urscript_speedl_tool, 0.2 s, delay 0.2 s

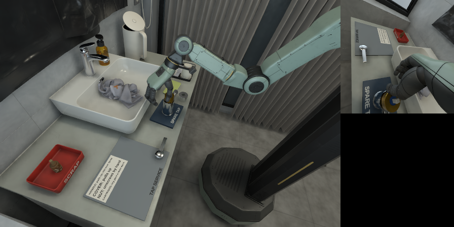R 11 549 592, 13 99 6, -88 14 -45, 37, tips 34 33 147, 31 89 150, 8 89 150, -13 48 79. Base. Camera 684, 7 74 67, 100 -10 0

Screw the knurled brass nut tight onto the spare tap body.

speedl(in_tool([0.043, -0.075, 0.019, -0.26, 0.00, -0.01]), a=5)
rq_move(147)
set_thumb([-0.035, -0.027, -0.003])
set_index([0.000, 0.000, 0.000])
set_middle([0.000, 0.000, 0.000])
set_ring([0.000, 0.000, 0.000])
set_base([0.002, 0.000, 0.00])
